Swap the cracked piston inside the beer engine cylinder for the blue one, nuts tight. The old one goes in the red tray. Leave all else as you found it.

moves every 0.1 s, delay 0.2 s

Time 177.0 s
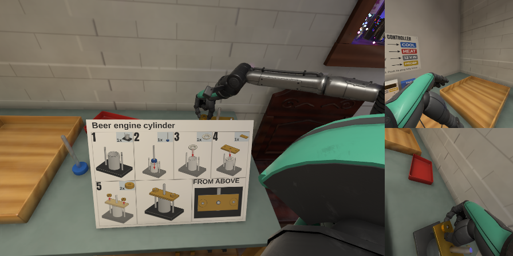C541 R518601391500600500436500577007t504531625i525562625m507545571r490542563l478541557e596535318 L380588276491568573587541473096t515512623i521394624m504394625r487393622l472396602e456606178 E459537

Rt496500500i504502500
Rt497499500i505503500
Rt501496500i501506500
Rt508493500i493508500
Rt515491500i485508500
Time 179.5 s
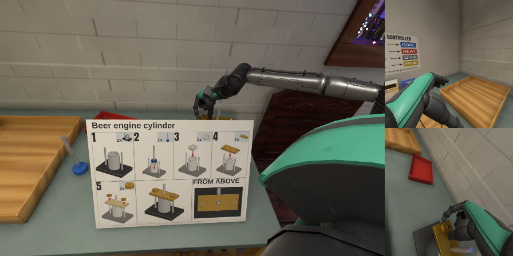C541 R518603387500600500436500577006t497533625i532561625m507545571r490542563l478541557e596537315 L380590271491568573587541473096t515512623i521394624m504394625r487393622l472396602e456608174 E459537

Rt514496500i488503500
Rt508504499i494496499
Rt503510498i499489498
Rt501513498i501487498
Rt498511498
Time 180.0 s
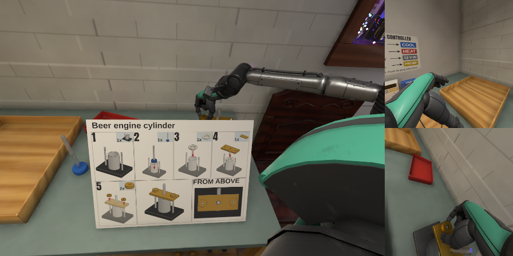C541 R518603387500600500436500577017t516525625i515569625m507545571r490542563l478541557e596537315 L380590271491568573587541473096t515512623i521394624m504394625r487393622l472396602e456608174 E459537

Rt497510498i502490498
Rt496510498i503490498
Rt496511498i505490498
Rt495513498i505489497
Rt496514498i505489497
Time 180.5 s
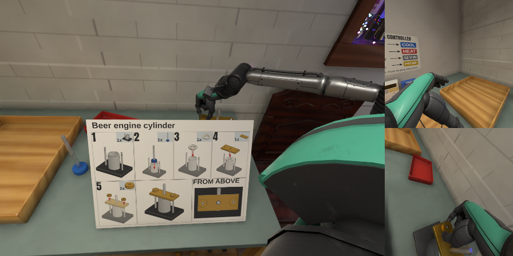C541 R518601391500600500436500577011t512528625i517564625m507545571r490542563l478541557e596535318 L380588276491568573587541473096t515512623i521394624m504394625r487393622l472396602e456606178 E459537

Rt497515498i504488497
Rt499515498i502488497
Ri500488497
Rt497502500i504499500
Rt495499500i505502500
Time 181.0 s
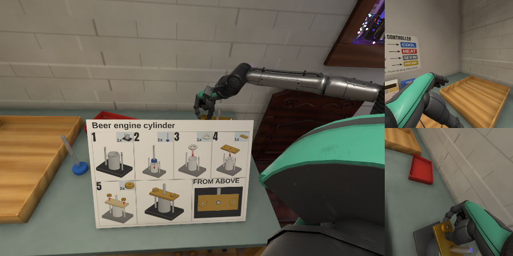C541 R518601391500600500436500577004t502533625i527560625m507545571r490542563l478541557e596535318 L380588276491568573587541473096t515512623i521394624m504394625r487393622l472396602e456606178 E459537

Ri504504500
Rt502495500i499507500
Rt510492500i491509500
Rt516491500i485508500
Rt516494499i486505500
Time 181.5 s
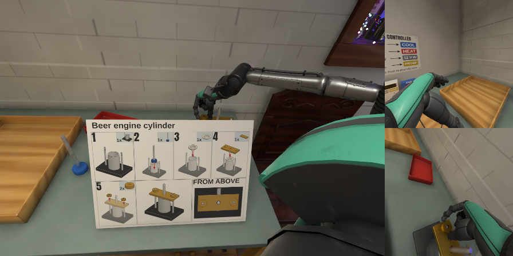C541 R517603386500600500436500576008t499531625i531564625m507545571r490542563l478541557e595537314 L379590269490568573587541473096t515512623i521394624m504394625r487393622l472396602e456608172 E459537

Rt510501499i491498500
Rt504508499i497492499
Rt501513498i501487498
Rt498512498i502488498
hold
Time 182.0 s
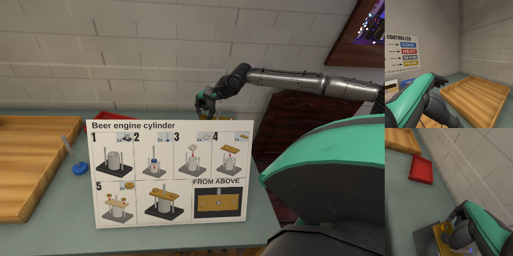C541 R518603387500600500436500577015t516526624i515567625m507545571r490542563l478541557e596537315 L380590271491568573587541473096t515512623i521394624m504394625r487393622l472396602e456608174 E459537

Rt497511498i503490498
Rt496511498i504489497
Rt496513498i505489497
Rt496514498i505488497
Rt497515498i504488497
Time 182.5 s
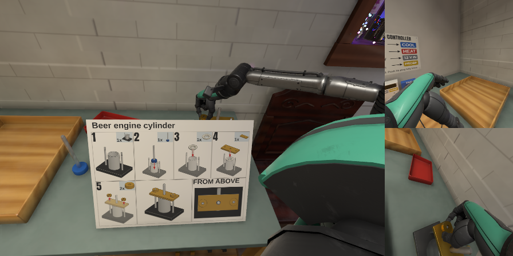C541 R518603387500600500436500577012t512528625i518565626m507545571r490542563l478541557e596537315 L380590271491568573587541473096t515512623i521394624m504394625r487393622l472396602e456608174 E459537

Rt498516498i503487497
Ri501488497
Rt496504500i503498500
Rt496501500i504501500
Rt496499500i505503500
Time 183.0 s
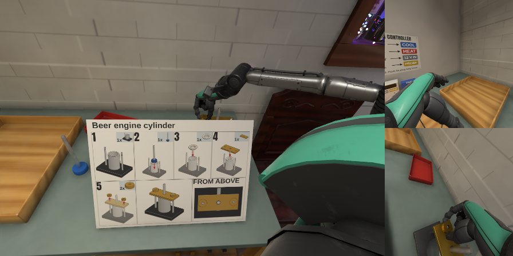C541 R518601391500600500436500577003t501533625i528559625m507545571r490542563l478541557e596535318 L380588276491568573587541473096t515512623i521394624m504394625r487393622l472396602e456606178 E459537

Rt499497500i501505500
Rt506493500i494508500
Rt514491500i486509500
Rt517492500i484506500
Rt513497499i489501500
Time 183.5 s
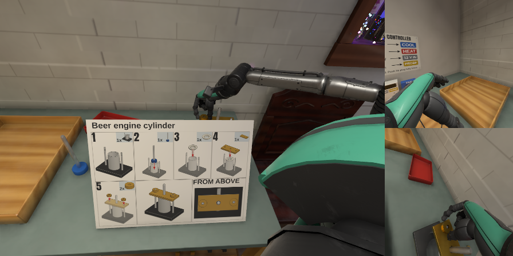C541 R517603386500600500436500576009t499531625i530564625m507545571r490542563l478541557e595537314 L379590269490568573587541473096t515512623i521394624m504394625r487393622l472396602e456608172 E459537

Rt507505499i496494499
Rt502511498i500489498
Rt500513498i501487498
Rt497510498i501490498
Rt497510498i502490498
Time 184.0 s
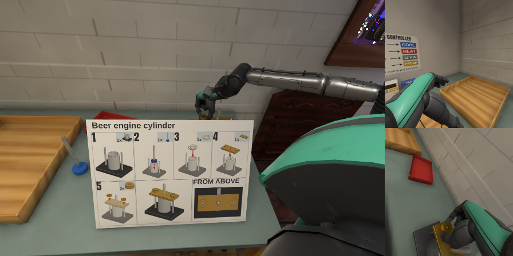C541 R518603387500600500436500577013t516528624i515566625m507545571r490542563l478541557e596537315 L380590271491568573587541473096t515512623i521394624m504394625r487393622l472396602e456608174 E459537

Rt497510497i504490497
Rt497511498i504490497
Rt497512498i505489497
Rt497513498i504489497
Rt498514498i504489497
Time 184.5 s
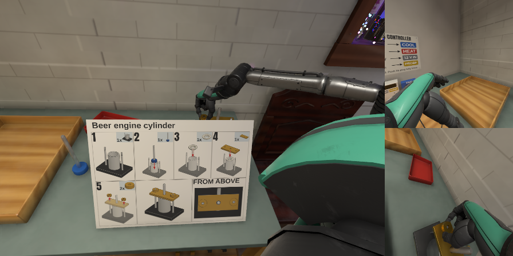C541 R518601391500600500436500577011t511529624i518564625m507545571r490542563l478541557e596535318 L380588276491568573587541473096t515512623i521394624m504394625r487393622l472396602e456606178 E459537

Rt499514498i502489497
hold
Rt497500500i503501500
Rt496497500i504504500
Rt498496500i503505500
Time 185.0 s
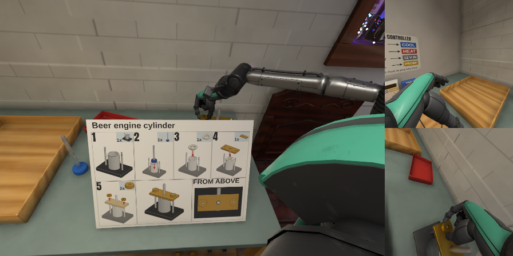C541 R518601391500600500436500577005t503533625i526560625m507545571r490542563l478541557e596535318 L380588276491568573587541473096t515512623i521394624m504394625r487393622l472396602e456606178 E459537

Rt503494500i497506500
Rt510493500i490507500
Rt514494500i486506500
Rt513498500i489502501
Rt507503499i494496500
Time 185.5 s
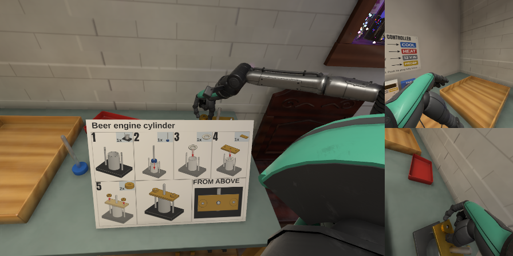C541 R517603386500600500436500576016t506526625i523568625m507545571r490542563l478541557e595537314 L379590269490568573587541473096t515512623i521394624m504394625r487393622l472396602e456608172 E459537

Rt503510499i499490499
Rt501513498i501487498
Rt498511498i502489498
hold
hold
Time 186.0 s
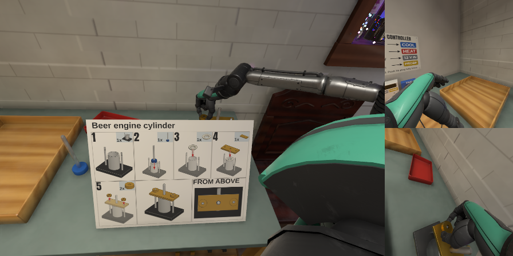C541 R518603387500600500436500577011t516529625i515565625m507545571r490542563l478541557e596537315 L380590271491568573587541473096t515512623i521394624m504394625r487393622l472396602e456608174 E459537

Rt499510498
Rt499510498
Rt499510498i502490497
hold
Rt499511497i502490497
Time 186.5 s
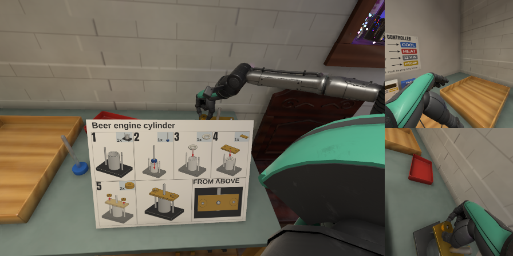C541 R518603387500600500436500577011t513528625i516565625m507545571r490542563l478541557e596537315 L380590271491568573587541473096t515512623i521394624m504394625r487393622l472396602e456608174 E459537

Ri502491497
Rt500499500i501502500
Rt500496500i501505500
Rt500495500i500506500
Rt501497500
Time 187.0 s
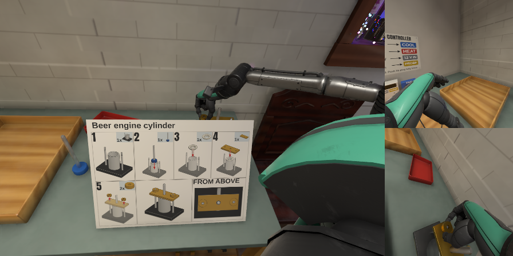C541 R518603387500600500436500577012t511528625i518565625m507545571r490542563l478541557e596537315 L380590271491568573587541473096t515512623i521394624m504394625r487393622l472396602e456608174 E459537

Rt503498500i498502500
Rt504499500i496501500
Rt504499500
Rt502503500i498497500
Rt501508499i500492499
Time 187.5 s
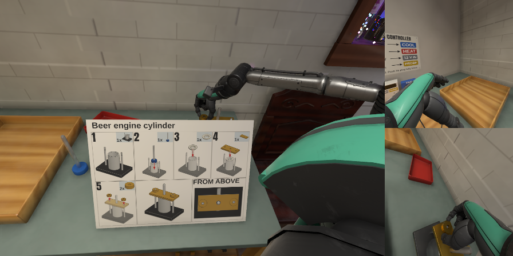C541 R518603387500600500436500577019t514524625i515571625m507545571r490542563l478541557e596537315 L380590271491568573587541473096t515512623i521394624m504394625r487393622l472396602e456608174 E459537

Rt501513498i502487498
Rt498512498i502487498
hold
hold
hold
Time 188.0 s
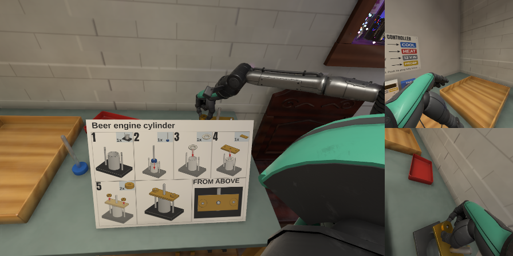C541 R518603387500600500436500577012t515528625i515565625m507545571r490542563l478541557e596537315 L380590271491568573587541473096t515512623i521394624m504394625r487393622l472396602e456608174 E459537

hold
hold
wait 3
Rt502511497i501491497
Rt502506498i501495498
Rt501499499i500502499
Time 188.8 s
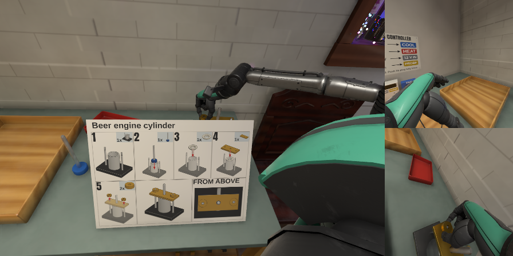C541 R518603387500600500436500577012t514528625i515565625m507545571r490542563l478541557e596537315 L380590271491568573587541473096t515512623i521394624m504394625r487393622l472396602e456608174 E459537

Rt500495500i500505500
hold
hold
hold
hold
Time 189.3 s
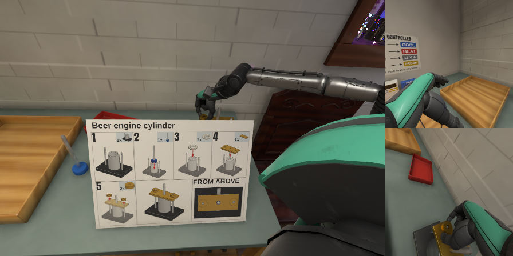C541 R518603387500600500436500577019t515523625i515570625m507545572r490541563l478540557e596537315 L380590271491568573587541473096t515512623i521394624m504394625r487393622l472396602e456608174 E459537

hold
Rm500499501r500499501l500499501
Rm499499503r500499503l500500502
hold
R500499500l501500501
R500498500
R500497500
Rl500499501
hold
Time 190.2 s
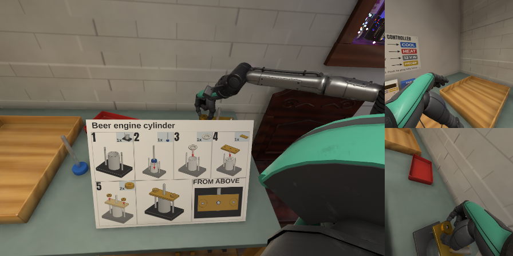C541 R518603387500600500436500577019t515523625i515570625m506544574r490541566l479540559e596537315 L380590271491568573587541473096t515512623i521394624m504394625r487393622l472396602e456608174 E459537

hold
Rt500504500i500498500
Rt500506500i500496500
Rt500506500
Rt500505500i500496500
Rt500500499i500496500
Ri500498500
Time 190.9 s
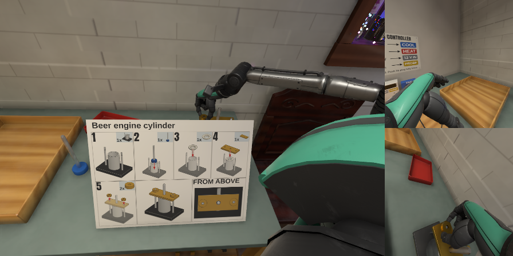C541 R518602387500600500436500577014t515527625i515567625m506544574r490541566l478539560e596537315 L380590271491568573587541473096t515512623i521394624m504394625r487393622l472396602e456608174 E459537

Rt500506498i500496499m500500499
Rt501512498i501492498m500500497r500500497l501500498
Rt501516497i501489497
Rm500500497l501501497
Ri502488496m500500497r500500497l501500497
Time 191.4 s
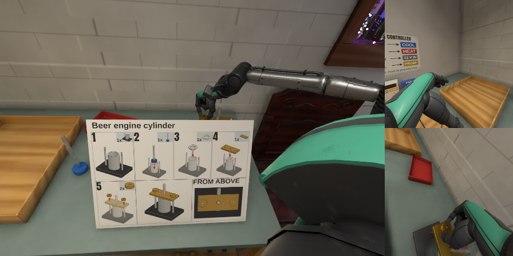C541 R517602386500600500436500576012t515528624i515565625m506544573r490541565l478539559e595537314 L379590269490568573587541473096t515512623i521394624m504394625r487393622l472396602e456608172 E459537

Rm500500497
Rm500500497r500500497l500500498
Rm500500497r500500497l500500498
R500497500
R500495500t501514496i501489497m500500497r500501497l500501498
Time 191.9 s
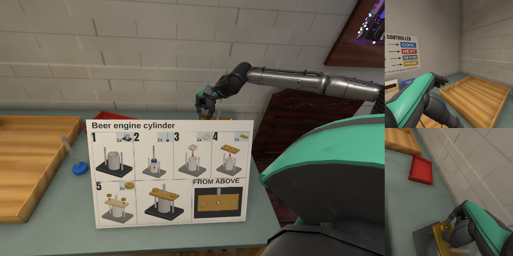C541 R518602387500600500436500577011t515529625i516565625m506544569r490540561l479539555e596537315 L380590271491568573587541473096t515512623i521394624m504394625r487393622l472396602e456608174 E459537

R499494500
R499494500m500500497r500501498l500501498
R500494500
R500494500
R500495500m500501499r500501499l500501499
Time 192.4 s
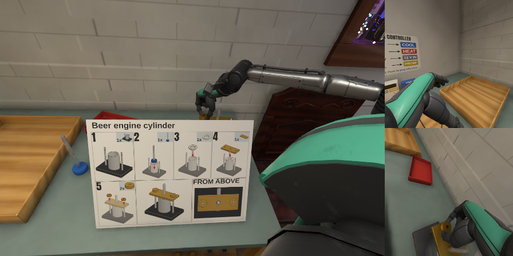C541 R518601387500600500436500577011t515529625i516565625m506544565r490541557l478541552e596536314 L380590271491568573587541473096t515512623i521394624m504394625r487393622l472396602e456608174 E459537

R500496500
R500497500
hold
hold
hold
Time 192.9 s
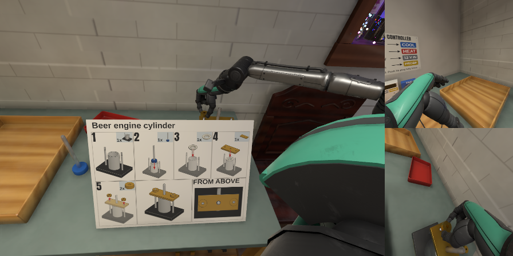C541 R518598387500600500436500577011t515529624i515566625m506545563r490542556l478542551e597536314 L380590271491568573587541473096t515512623i521394624m504394625r487393622l472396602e456608174 E459537

hold
R500489500
R501477501
R505464504
R513461508500501500500
R526472517500502500500e505499495
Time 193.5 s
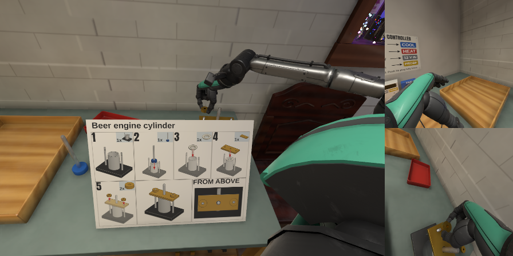C541 R517590386500600500435500576011t515529624i515566625m506545563r490542556l478542551e596535312 L379590269490568573587541473096t515512623i521394624m504394625r487393622l472396602e456608172 E459537

R537489524500502500500e505500496
R543504528500502500500e504501496
R544510529500502500500e502500498
R541521526500502500500
R536527523
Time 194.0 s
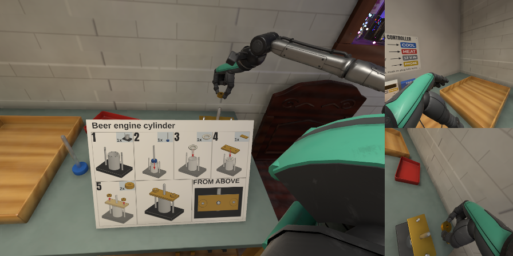C541 R535584398500600500438500579011t515530624i515566625m506545563r490542556l478542551e599534311 L380589271491568573587541473096t515512623i521394624m504394625r487393622l472396602e456608174 E459537

R530537519500501500500
R525542516500501500500
R518546512
R514548508501501500500
R510547505
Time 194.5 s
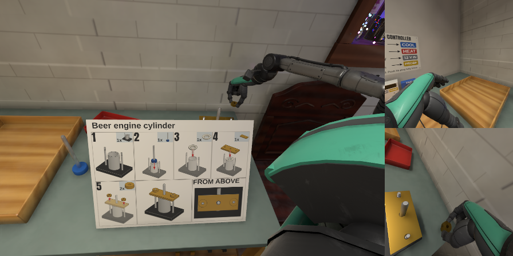C541 R552604409500600499440500580011t515530624i515566625m506545563r490542556l478542551e596537315 L380590271491568573587541473096t515512623i521394624m504394625r487393622l472396602e456608174 E459537

R507544504
R504540502
R502537501
R501530500
R500523500
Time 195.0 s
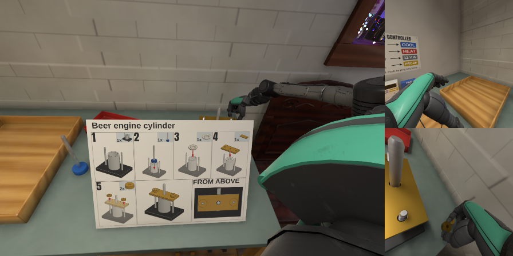C541 R555625411500600500441500580011t515530624i515566625m506545563r490542556l478542551e591542319 L380590271491568573587541473096t515512623i521394624m504394625r487393622l472396602e456608174 E459537

R500512500
R500504500
hold
hold
hold
R500501500
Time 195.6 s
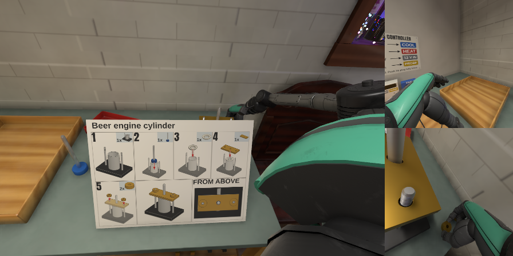C541 R556634412500600500441500581011t515530624i515566625m506545563r490542556l478542551e588546321 L380590271491568573587541473096t515512623i521394624m504394625r487393622l472396602e456608174 E459537

R500504500
R500505499
R500505500
R500499500t500512497i502487497r499501499
hold
hold
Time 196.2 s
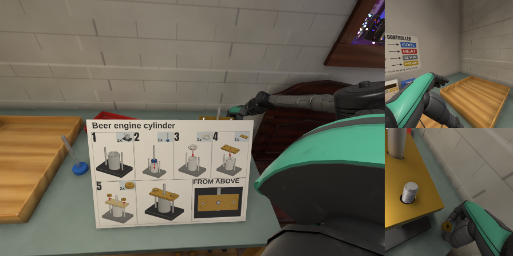C541 R556633415500600501441499581011t515530624i515566625m506545563r490542556l478542551e587545326 L380588276491568573587541473096t515512623i521394624m504394625r487393622l472396602e456606178 E459537

hold
hold
hold
Rt500509498i501492498
Rt500502500i500498500
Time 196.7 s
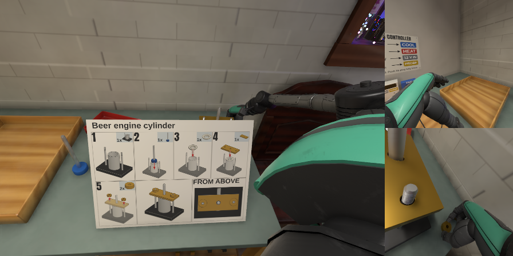C541 R555633415500600500441500581011t515529625i516565625m506545563r489543556l478542551e587545325 L380588276491568573587541473096t515512623i521394624m504394625r487393622l472396602e456606178 E459537

Rt500499500i500501500
Rt500499500i500502500
Rt500498500i500502500
Rt500498500i500502500
Rt500493500i500506500m500499503r500499502l500499501
Rt500492500i500507500m500499507r500498506l501497503
Rm500498507r500499504l500499504
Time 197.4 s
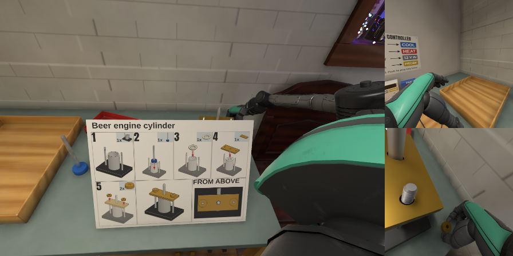C541 R556635412500600500441500581017t515525625i516569626m506545563r490543556l478542551e587547322 L380590271491568573587541473096t515512623i521394624m504394625r487393622l472396602e456608174 E459537

Rm500499507r501498504l501499503
R500500500i499501500m500500505r500499505l500501504
Rl501499505
Rm500501502r500501503
Rr500500502
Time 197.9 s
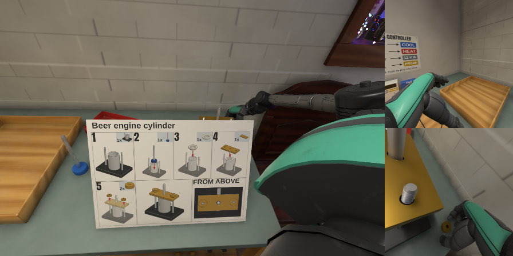C541 R556635412500600500441500581026t515519625i515575626m506543573r490540563l478540556e587547322 L380590271491568573587541473096t515512623i521394624m504394625r487393622l472396602e456608174 E459537

hold
Rr500500501
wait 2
R500488500
R500474500
R500459499500501500500
R498450498500502500500
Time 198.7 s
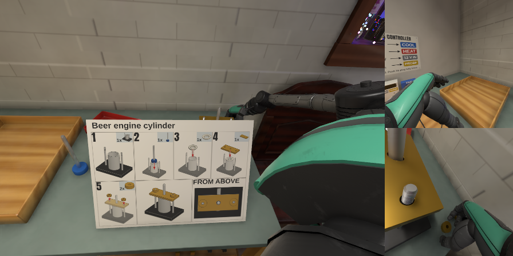C541 R556631412500600501441499581026t515518625i515575626m506544574r490540566l479539559e589545321 L380590271491568573587541473096t515512623i521394624m504394625r487393622l472396602e456608174 E459537

R497445497501502500500
R495444495502503500500
R493445492503506500500
R489448488505509500500
R484457483507512501500
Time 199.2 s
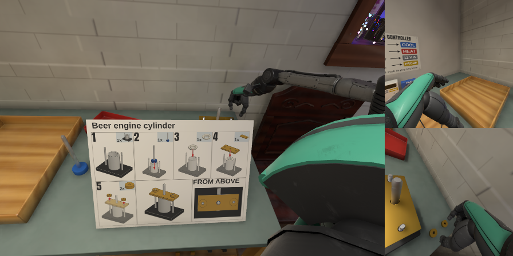C541 R554608410500600502443498582026t515518625i515575626m506544574r490540566l479539559e596537315 L380590271491568573587541473096t515512623i521394624m504394625r487393622l472396602e456608174 E459537

R480466479508514502500
R477475476507516502500e510493485
R475482476504518502500
R474488477500518502500
R476493478496518502500
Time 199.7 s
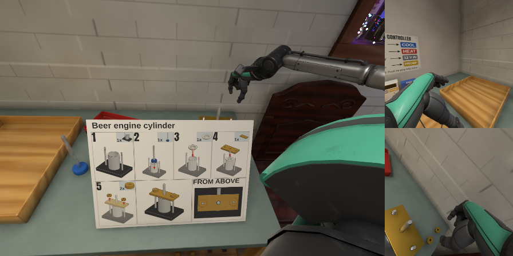C541 R544584404500599515466486593026t515518625i515575626m506544574r490540566l479539559e604528307 L380588276491568573587541473096t515512623i521394624m504394625r487393622l472396602e456606178 E459537

R477496479492517502500
R479499481491516502500
R483504485493512501500
R489508490495508500500
R495507495497504500500
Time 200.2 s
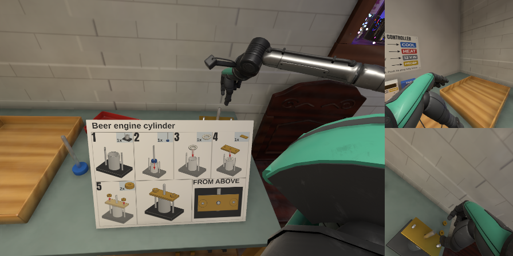C541 R534583390500600507493493600026t515518625i515575626m506544574r490540566l479539559e602532308 L380590271491568573587541473096t515512623i521394624m504394625r487393622l472396602e456608174 E459537

hold
hold
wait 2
Rt500497500i501505500m500500504
Rt500488501i501514501m499502520
Rt500477500i504521500m498523542
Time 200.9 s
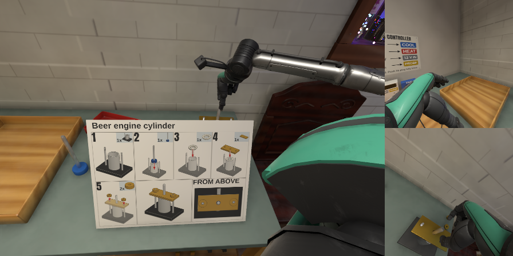C541 R531584390500600502501498600026t515518625i515575626m506544574r490540566l479539559e599531314 L380588276491568573587541473096t515512623i521394624m504394625r487393622l472396602e456606178 E459537

Rt501474498i506524498m500555546
Rt501480497i506518498m501555531
Ri505510498m502542510
Rm501518500
hold
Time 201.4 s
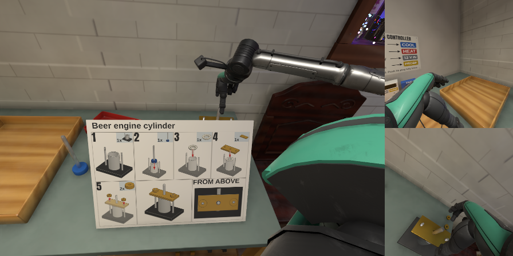C541 R531586387500600502501498600088t515492624i521602625m505588625r490540566l479539559e600533310 L380590271491568573587541473096t515512623i521394624m504394625r487393622l472396602e456608174 E459537

Ri501500500
Rm500501500
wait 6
R500508500t500504501i500497501m500499500
R500517500t499512502i500489502m500494500
R500528499500499500500t499515501i500485501m500488500
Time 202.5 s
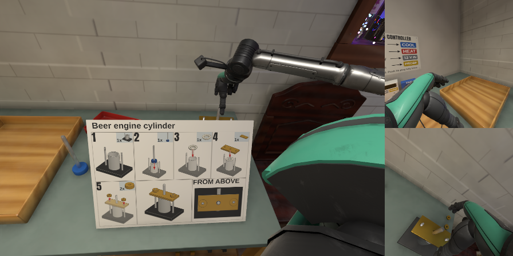C541 R531586387500600503501497600096t516488623i524606624m506606625r490540566l479539559e600533310 L380590271491568573587541473096t515512623i521394624m504394625r487393622l472396602e456608174 E459537

R499533499t500507501m500488500
R500534500500499500500t500504500i500497500m500490500
R500530500t500502500i500499500m500495500
R500523500t500504500i500498500m500501500
R500515499500500500500t500507500i500495500m500499500r500500498l500500499
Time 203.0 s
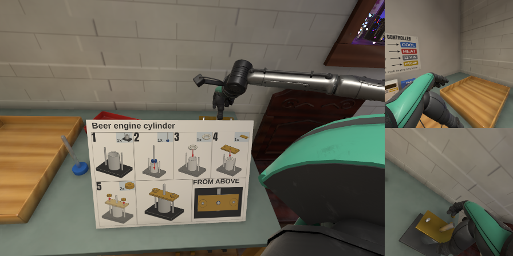C541 R531601387500600502500498600077t515500625i524592626m506592625r490540566l479539559e598535312 L380590271491568573587541473096t515512623i521394624m504394625r487393622l472396602e456608174 E459537

R500508499t500501500i500501500r500500501l501500500
Rt500505500i500499500m500495500r500500499l500500499
Rt500498500i500502500m500499500r500500501l500500501
Rt500498500
Rt500501500i500498500m500497500
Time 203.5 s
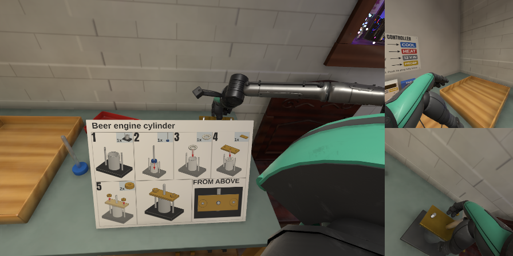C541 R530607387500600502499498600068t515506625i524589626m506589625r490540565l479539559e598536313 L380590271491568573587541473096t515512623i521394624m504394625r487393622l472396602e456608174 E459537

Rt500508500i500492500m500491500
Rt500510500i500489500m500488500
Rt500510500i500489500m500488500
Rt500499500i500501500m500499500
Rt501509499i499497500m500496499r500500499l501500499
Rt501521497i499492499m500492497r500500497l501500497
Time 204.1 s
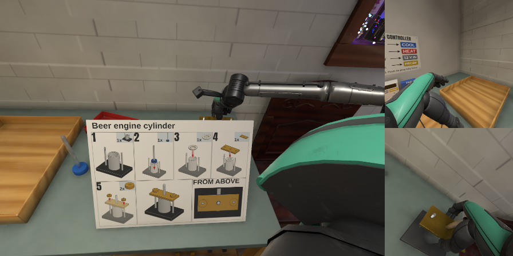C541 R530607387500600502499498600055t515512625i524581626m506581626r490540566l478539560e598536313 L380590271491568573587541473096t515512623i521394624m504394625r487393622l472396602e456608174 E459537

Rt502528494i499487498m500487496
Rt502526495r500500497
Rt502529494i499484498m499483496r500500497l501500497
hold
Rr500500497
Rr500500497l500500498
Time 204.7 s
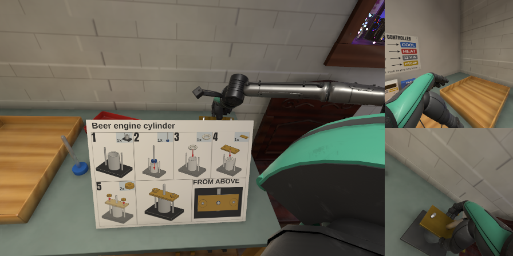C541 R530607387500600502499498600052t515514624i524581625m506581625r490540562l479539556e598536313 L380590271491568573587541473096t515512623i521394624m504394625r487393622l472396602e456608174 E459537

R500498500
R500493500
R500487500r500501498l500501498
R500482500
R500479499
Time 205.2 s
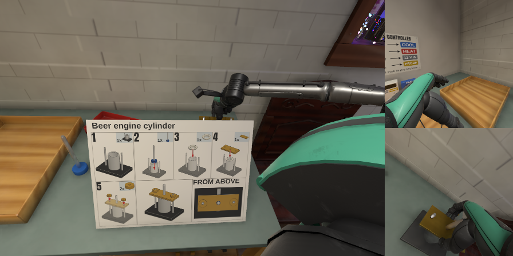C541 R530607387500600502499498600052t515513625i524581625m506581625r491540559l479539553e598536313 L380590271491568573587541473096t515512623i521394624m504394625r487393622l472396602e456608174 E459537

R500468500t502530493r499501499l500501499
R500457501
R499450504500498500500
R498452510500496500500r500502499l500501500
R497469525500490500500
